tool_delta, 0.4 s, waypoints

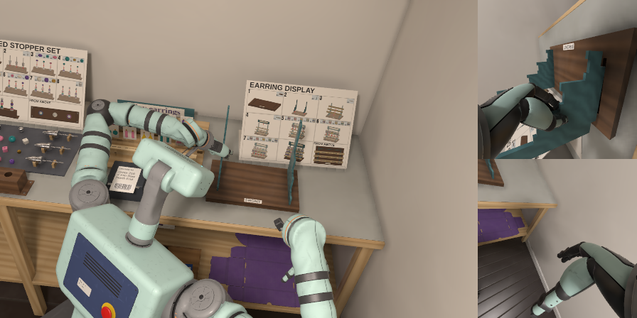R 257 894 614, -25 96 -9, 91 26 32, 81, tips 13 -10 103, 18 89 104, 3 90 105. L 53 979 1154, 12 73 67, -97 -8 25, 0, tips 14 -34 104, 18 -49 105, 2 -46 106. Base. Camera 1089, 7 65 76, 99 -11 0

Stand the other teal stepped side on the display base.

R500500500500500500500 L505498497500500500499t500486494i500508497m501506497 B500500500
